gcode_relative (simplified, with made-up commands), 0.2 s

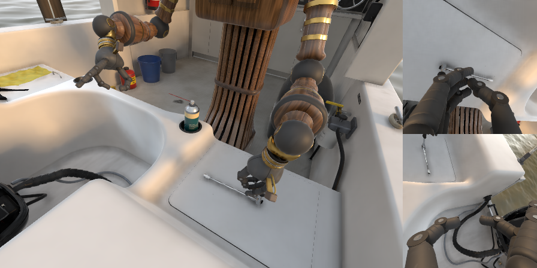R 518 -235 723, 46 56 -68, 88 -22 42, 32, tips 0 -26 129, 23 103 129, 0 24 130, -23 103 129. L 508 287 568, -6 -22 -97, 37 -91 18, 0, tips 0 4 144, 23 -2 146, 0 -10 148, -23 -2 145. Camera 889 308 1041, -68 -35 -64, -51 86 7

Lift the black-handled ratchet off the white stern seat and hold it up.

T1 G91 G1 X0.0 Y0.0 Z0.0 A0.0 B0.0 C0.0 S31.3
T2 G91 G1 X9.5 Y-5.7 Z0.2 A0.6 B-0.4 C-1.0 S10.3
T2 M100 (thumb) 0.0 14.6 1.3
T2 M100 (index) 0.0 -14.2 1.0
T2 M100 (middle) 0.0 -12.1 1.6
T2 M100 (ring) 0.0 -13.9 2.0
